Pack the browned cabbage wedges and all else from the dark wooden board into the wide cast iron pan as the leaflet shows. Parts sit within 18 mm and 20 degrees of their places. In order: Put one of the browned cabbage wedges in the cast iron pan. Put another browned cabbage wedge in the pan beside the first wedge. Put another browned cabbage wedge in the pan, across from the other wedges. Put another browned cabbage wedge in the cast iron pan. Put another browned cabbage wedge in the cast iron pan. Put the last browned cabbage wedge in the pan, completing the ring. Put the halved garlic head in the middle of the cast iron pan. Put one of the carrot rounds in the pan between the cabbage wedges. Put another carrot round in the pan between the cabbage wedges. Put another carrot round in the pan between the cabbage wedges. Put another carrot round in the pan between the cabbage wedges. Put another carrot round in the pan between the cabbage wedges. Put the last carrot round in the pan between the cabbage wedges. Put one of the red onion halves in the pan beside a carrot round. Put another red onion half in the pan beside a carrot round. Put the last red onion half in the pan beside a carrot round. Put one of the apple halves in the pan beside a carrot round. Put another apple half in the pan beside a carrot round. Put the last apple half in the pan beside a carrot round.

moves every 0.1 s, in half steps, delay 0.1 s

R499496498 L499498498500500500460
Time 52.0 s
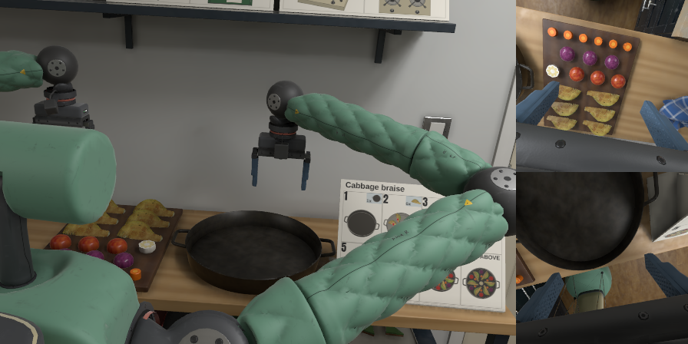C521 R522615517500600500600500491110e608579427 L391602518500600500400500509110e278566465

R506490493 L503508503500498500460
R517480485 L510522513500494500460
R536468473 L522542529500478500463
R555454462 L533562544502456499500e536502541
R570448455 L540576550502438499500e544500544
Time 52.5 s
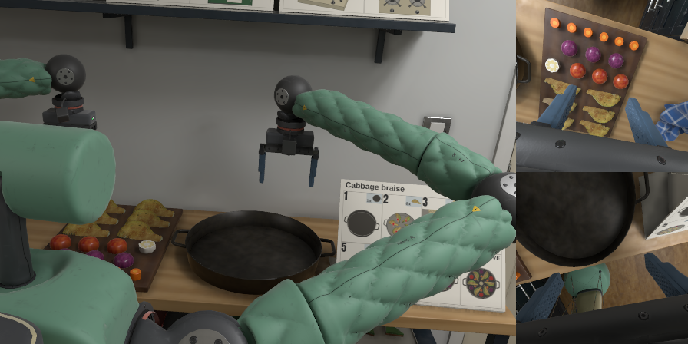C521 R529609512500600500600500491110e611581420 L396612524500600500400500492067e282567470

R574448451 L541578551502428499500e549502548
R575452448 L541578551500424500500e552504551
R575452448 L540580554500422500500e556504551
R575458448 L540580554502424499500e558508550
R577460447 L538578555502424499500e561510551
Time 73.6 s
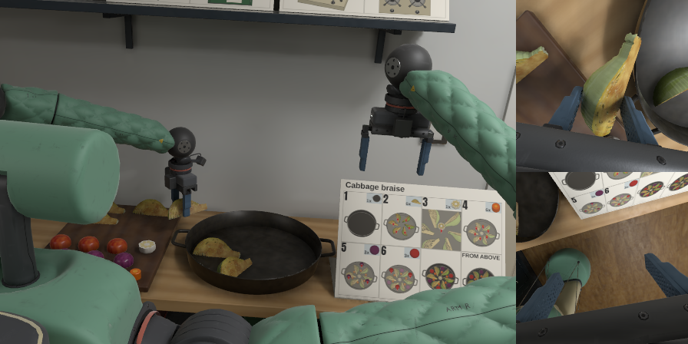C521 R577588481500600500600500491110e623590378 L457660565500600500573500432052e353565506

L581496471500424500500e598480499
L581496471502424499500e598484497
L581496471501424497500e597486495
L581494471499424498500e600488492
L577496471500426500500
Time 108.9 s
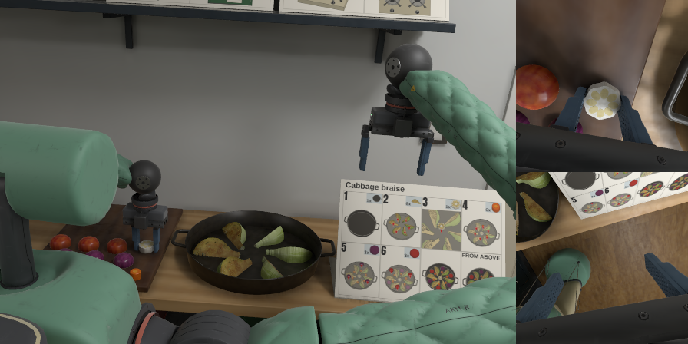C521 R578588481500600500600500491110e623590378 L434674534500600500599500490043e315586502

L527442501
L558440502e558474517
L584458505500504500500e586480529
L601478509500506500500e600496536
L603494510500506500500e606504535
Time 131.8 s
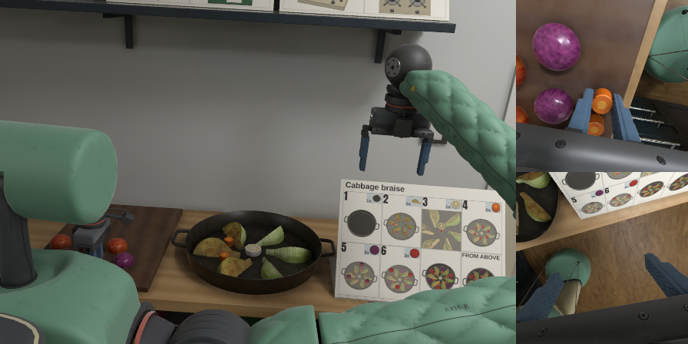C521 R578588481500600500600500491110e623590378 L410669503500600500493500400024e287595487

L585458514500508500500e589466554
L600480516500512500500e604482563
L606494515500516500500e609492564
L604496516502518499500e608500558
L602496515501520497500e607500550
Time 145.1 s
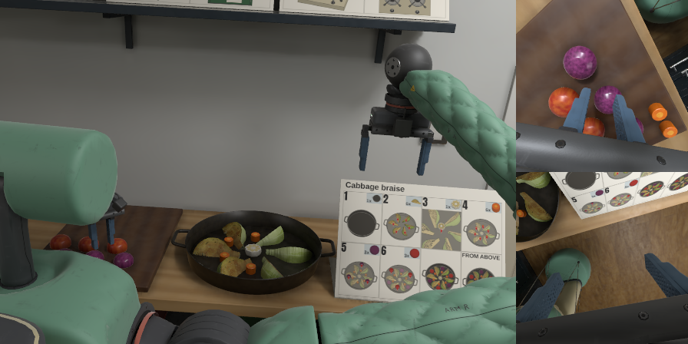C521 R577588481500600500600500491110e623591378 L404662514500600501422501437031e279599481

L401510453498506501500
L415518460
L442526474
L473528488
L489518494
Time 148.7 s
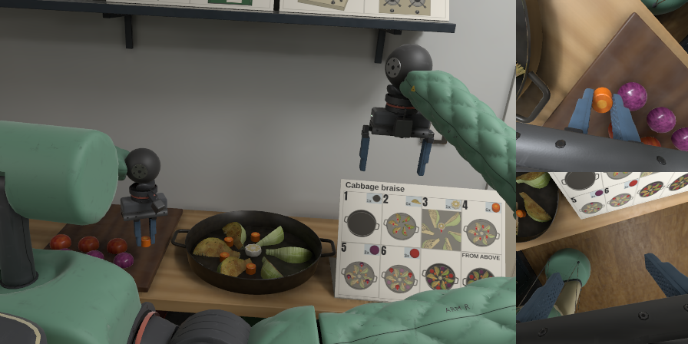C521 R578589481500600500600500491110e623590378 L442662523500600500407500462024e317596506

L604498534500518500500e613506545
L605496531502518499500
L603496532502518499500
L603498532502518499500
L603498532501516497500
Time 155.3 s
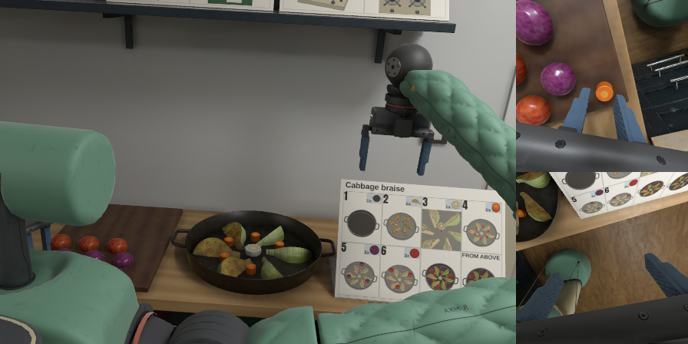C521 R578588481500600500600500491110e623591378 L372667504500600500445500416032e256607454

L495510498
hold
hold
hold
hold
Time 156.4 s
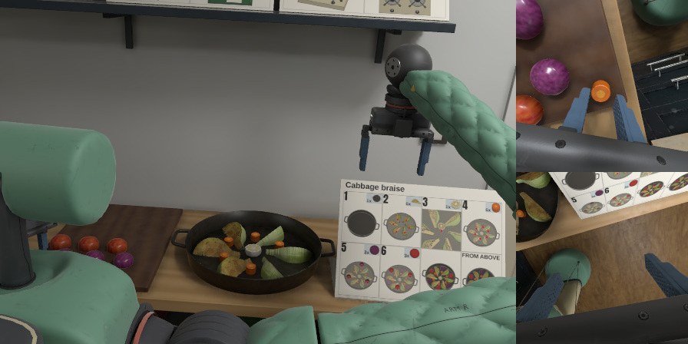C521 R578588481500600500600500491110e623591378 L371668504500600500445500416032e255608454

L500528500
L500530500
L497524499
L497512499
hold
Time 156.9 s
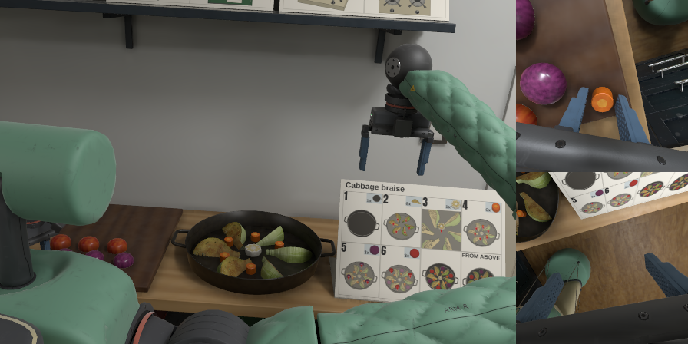C521 R578588481500600500600500491110e623591378 L371675504500600500445500416037e256610455

hold
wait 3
L499498498500500500481
hold
hold
hold
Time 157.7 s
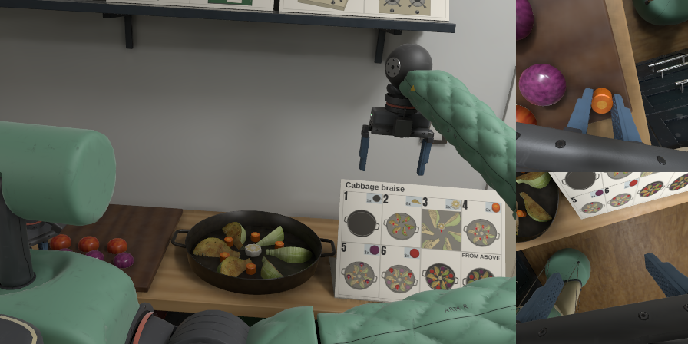C521 R578588481500600500600500491110e623591378 L372675504500600500445500416025e256610455

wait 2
L497478497500500500490
L502458499e508480507
L528444503e522468529
L558440506e545462559
L585458512500496500500e564464583
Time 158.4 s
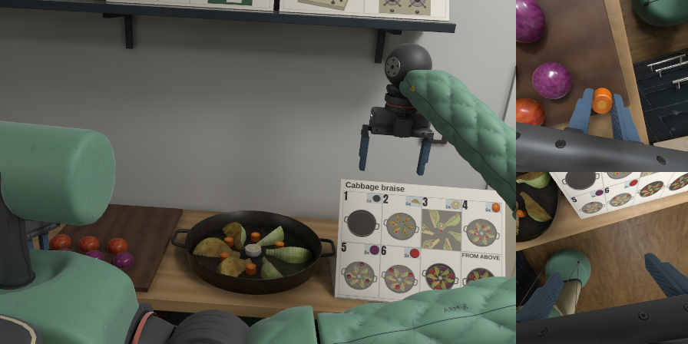C521 R577588481500600500600500491110e623591378 L376666505500600500445500416024e260604461

L599480514500490500500e578468594
L606494515500484500500e586476597
L606496515501480497500e592478590
L602498515501478497500e592476581
L603496514502478499500
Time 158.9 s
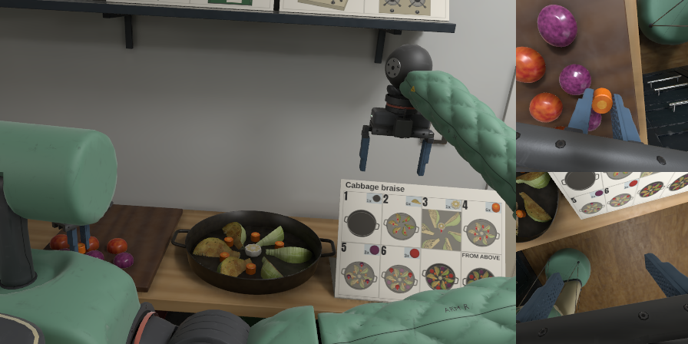C521 R578589481500600500600500491110e623590378 L403662509500600500457500410024e283596484

L603498514500476500500
L603498514499476498500
L603498514501476497500e605486562
L603496514502476499500e607486556
L603496514502476499500e609488551
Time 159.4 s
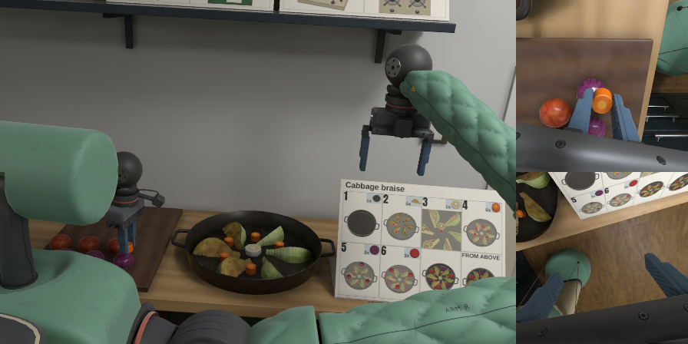C521 R578588481500600500600500491110e623590378 L432662514500600500478499402024e311591502

L603498514502476499500e607494546
L603496514501476497500e609496540
L602498515501476497500e609498536
L604496516502474499500e612498532
L603496514500476500500e614500527
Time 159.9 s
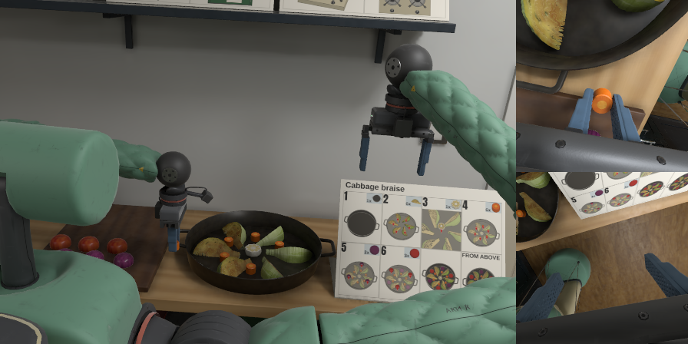C521 R578588481500600500600500491110e623590378 L461662519500600500502500400024e340588512

L605498513500476500500
L602498515502476499500
L605496513501476497500
L602496515501476497500
L604496516502476499500
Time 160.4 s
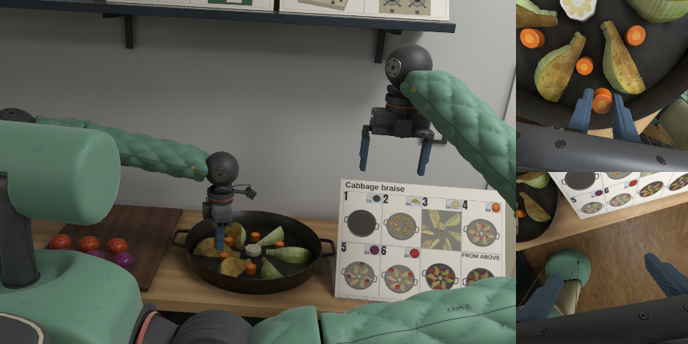C521 R578588481500600500600500491110e623590378 L490662523500600499524499403024e368588515

L606496515502476499500e620508498
L603498514502482499500e616510493
L601504513502486499500e612520490
L587524513502492499500e601534491
L569544512501496497500
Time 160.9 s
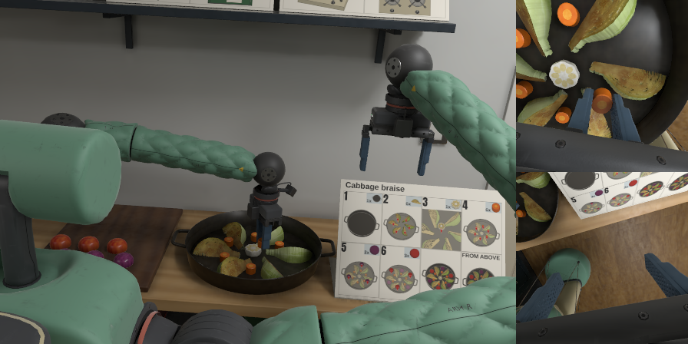C521 R578589481500600500600500491110e623590378 L519663527499600499541500409024e397591513

L538554507
L507554501502500499500
L496542500
L495526498
L497510497
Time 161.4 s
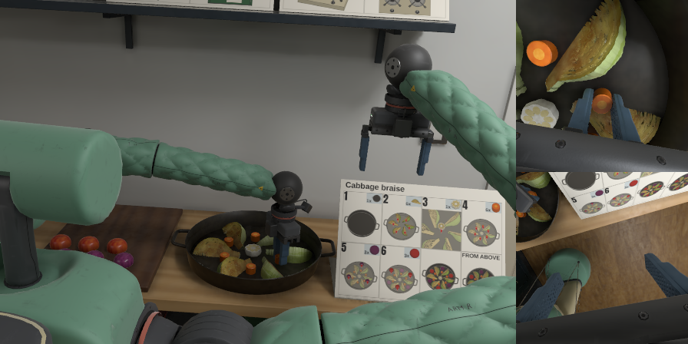C521 R577588481500600500600500491110e622590378 L527677529500600500542500409024e402598514

hold
L499498498
hold
L497498499500500500510
L497498499500500500507
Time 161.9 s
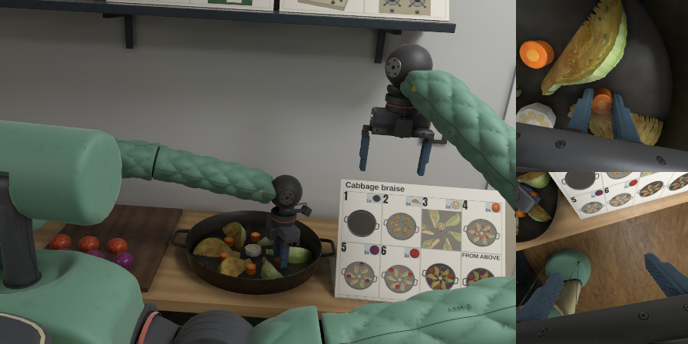C521 R578588481500600500600500491110e623590378 L527678529500600500542500409024e402599514

hold
hold
L497494499
L497474499
L494452496
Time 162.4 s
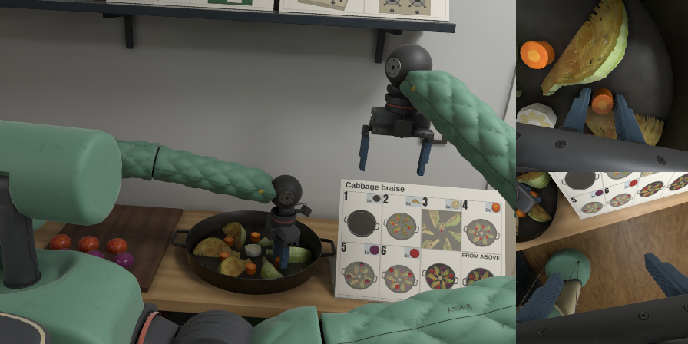C521 R578588481500600500600500491110e623590378 L527676529500600500542500409031e402598514

L476432496
L453422493
L421440490
L397470488
L386490486e405490508
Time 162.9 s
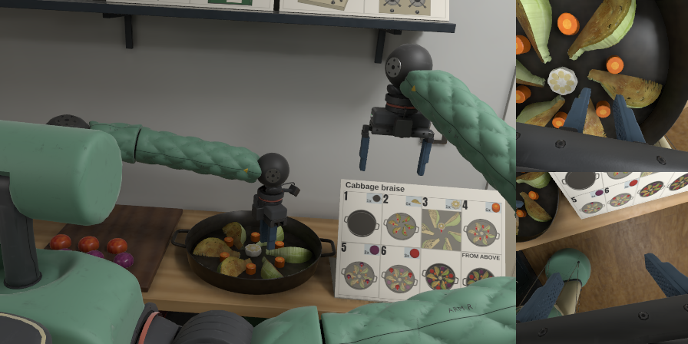C521 R577588481500600500600500491110e622590378 L511662527500600500542500409031e385589515

L386496486e405492504
L386498486e402498501
L386500486e404502498
L384498487
L386498486
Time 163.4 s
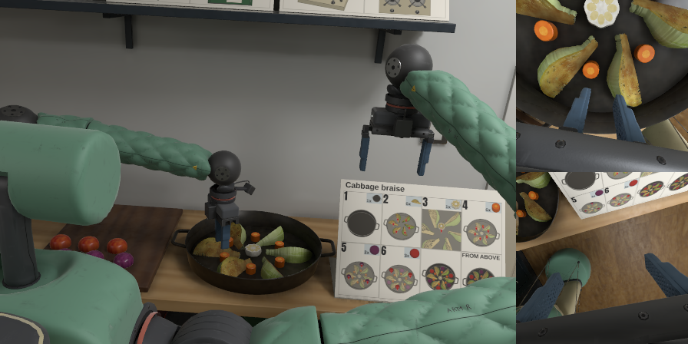C521 R578588481500600500600500491110e623590378 L481662524500600500542500409031e356585514

L383498485
L386498486e400504480
L386498486e401504475
L386498486e401508471
L386498486e401510466
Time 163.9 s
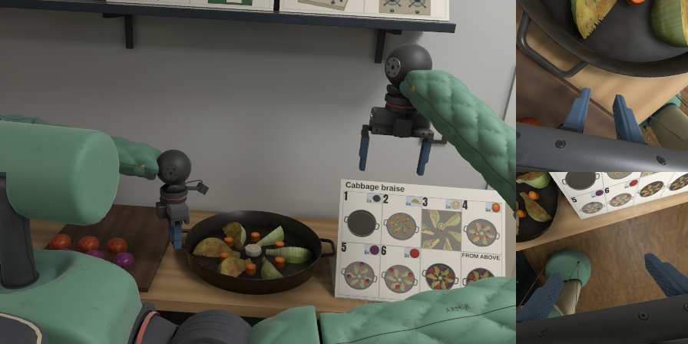C521 R578588481500600500600500491110e623590378 L450662520500600500542500409031e325585506

L386500486500498500500e401514462
L393504487e409516460
L403510490
L432516491
L464520494
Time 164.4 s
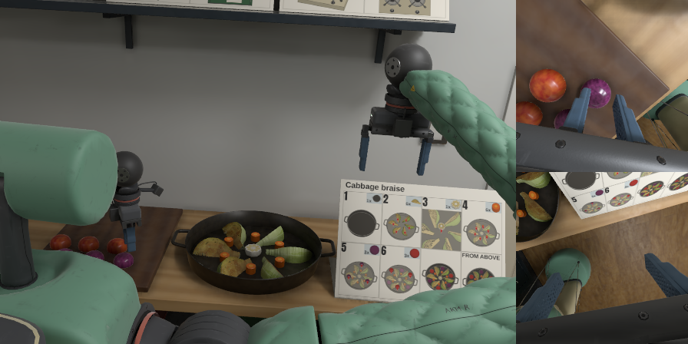C521 R577588481500600500600500491110e623590378 L424664518501600501543500410031e301589495

L488514497
hold
hold
L497496497
hold
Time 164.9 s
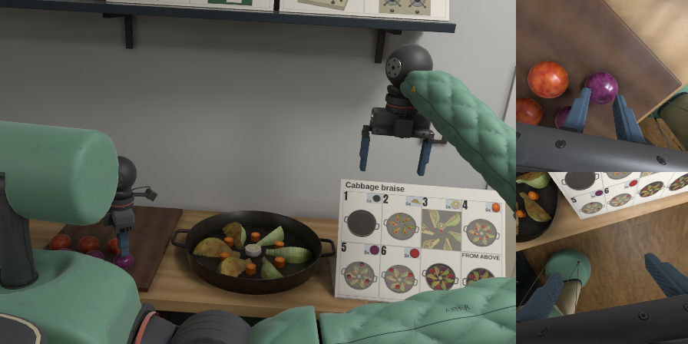C521 R578588481500600500600500491110e623590378 L422667517500600500543500410031e299590495

hold
L497498499500500500531
L499500498
L497508499
L497520497
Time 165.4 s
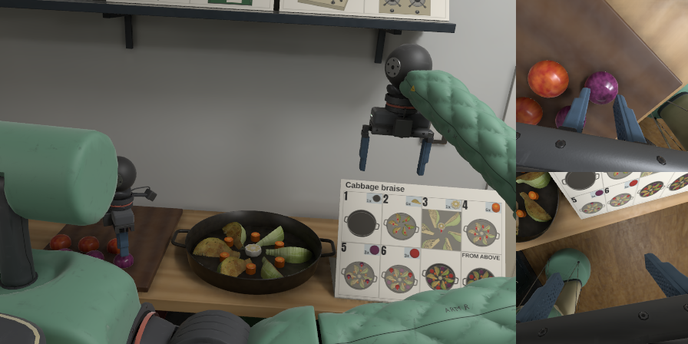C521 R578588481500600500600500491110e623590378 L422667517500600500543500410054e299591495

L495530498
L497532497
L497526499e511512510
L497518499
L499508498500500500500
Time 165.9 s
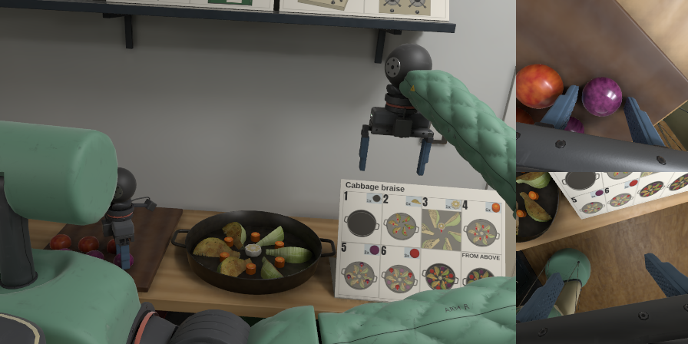C521 R578588481500600500600500491110e623590378 L422675517500600500543500410062e300594496

hold
hold
hold
L497496499500500500480
hold
hold
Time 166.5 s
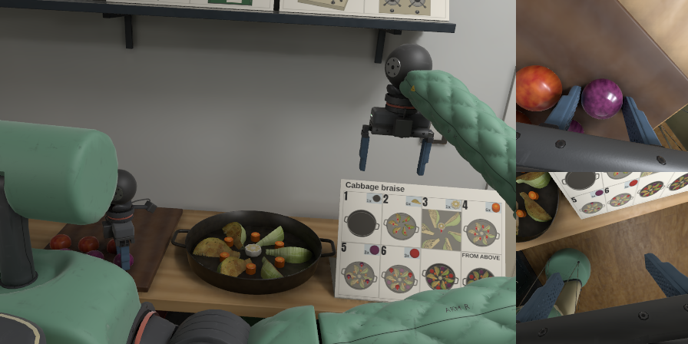C521 R578588481500600500600500491110e623590378 L422675517500600500543500410050e300594496

hold
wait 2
L498480496500500500493
L501462497
L521444502
L544438504
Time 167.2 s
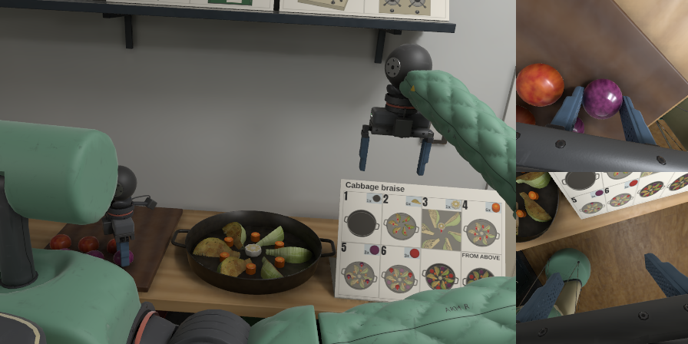C521 R578588481500600500600500491110e623590378 L422670517500600500543500410048e301591496

L571452507e572472533
L589474512500500500504e594480543
L596490513e600490544
L600496511
L595498511
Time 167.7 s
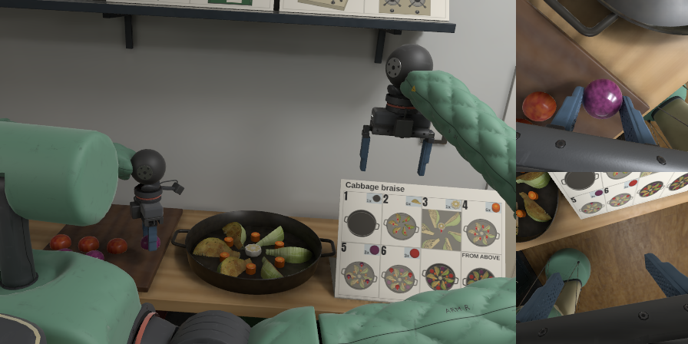C521 R578589481500600500600500491110e623590378 L445662521499600499543500410048e324586506

L595498511
L598502512e607506532
L595510511e603510528
L574532508e583524523
L553552504
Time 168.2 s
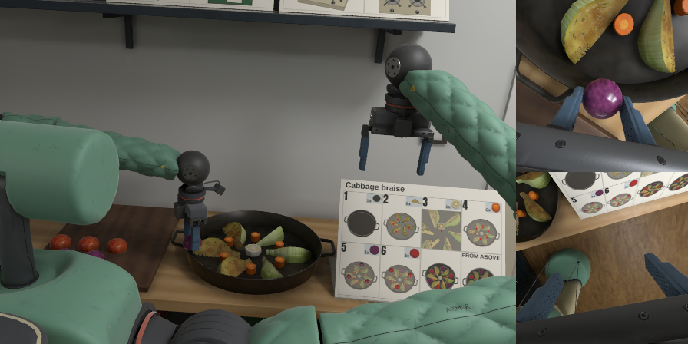C521 R578589481500600500600500491110e623590378 L471664524499600499543500410048e349587513

L523556503
L504552500
L497536497
L498524496
hold
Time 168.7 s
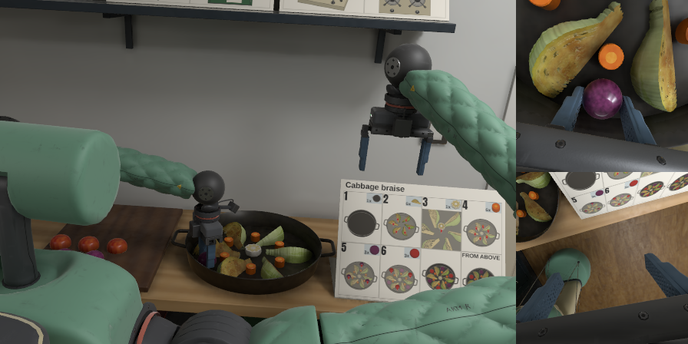C521 R577588481500600500600500491110e623590378 L476678525500600500543500410048e353594516

L499502498
L497500499
hold
L497500499500500500510
L497500499500500500508
hold
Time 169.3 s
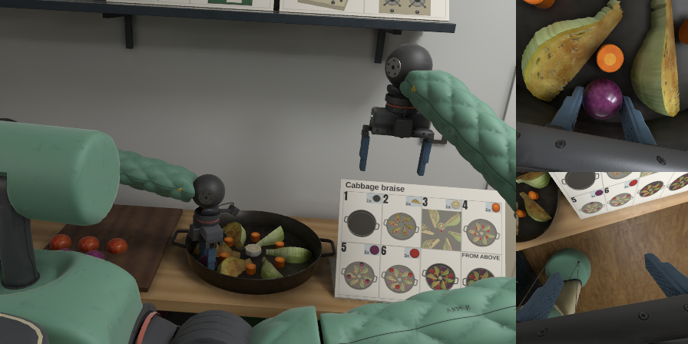C521 R578588481500600500600500491110e623590378 L477679525500600500543500410052e354594516

hold
L497494499
L497478499
L495456498
L482430495
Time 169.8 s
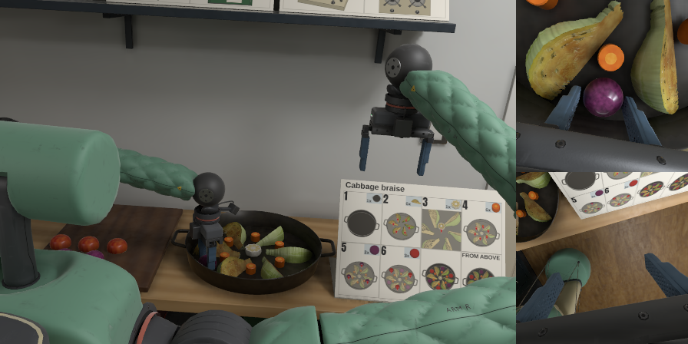C521 R578588481500600500600500491110e623590378 L476675525500600500543500410056e353592515

L464420494e472464487
L433438493500494500500e443470482
L405466491500488500500e417486478
L390484491500486500500e405498475
L392496490500486500500e409506474
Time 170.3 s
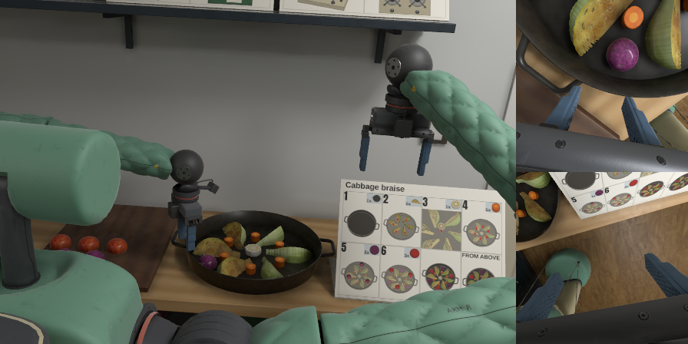C521 R577588481500600500600500491110e623590378 L457662523500600500549500413056e333585509

L392500490500486500500e407508470
L391498488500484500500e406508464
L391496488498484501500e406508459
L389498489498484501500e409512456
L389498489500486500500e409514451
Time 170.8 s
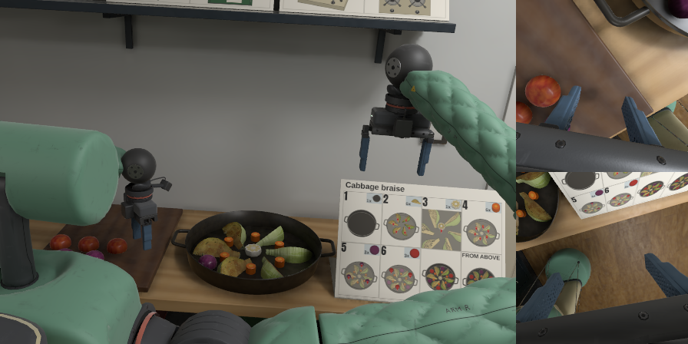C521 R578588481500600500600500491110e623590378 L428662521500600500561500421056e305586497

L391498488500486500500e412516448
L398504489499488503500e420520451
L411512493499492503500e433522456
L440518494
L467520495500498500500
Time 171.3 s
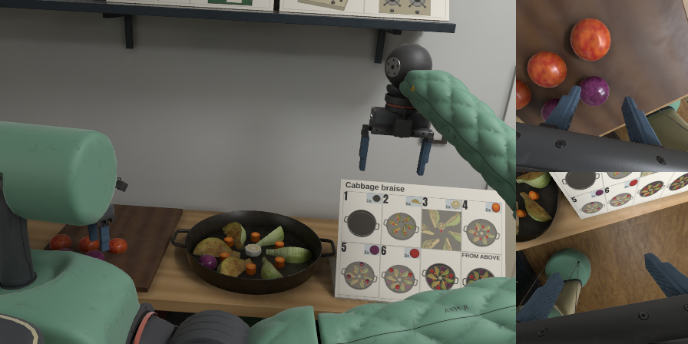C521 R578588481500600500600500491110e623591378 L404665519500600500568500427056e284591483

L488512497
L495502498
hold
hold
L497510499500500500506
L497522499
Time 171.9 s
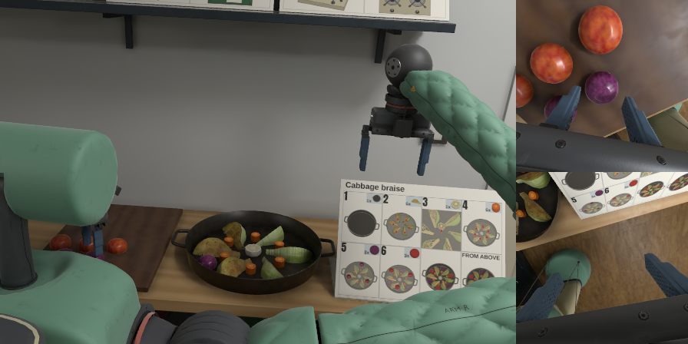C521 R578588481500600500600500491110e623591378 L402667518500600500568500427056e282592482

L497530499
L497532499
L497528497
L497516497
L499506498
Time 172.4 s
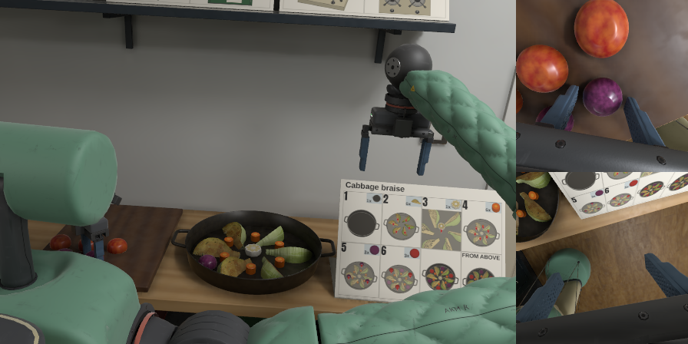C521 R578588481500600500600500491110e623591378 L402675518500600500568500427062e282596484

hold
hold
hold
L497498499500500500480
hold
hold
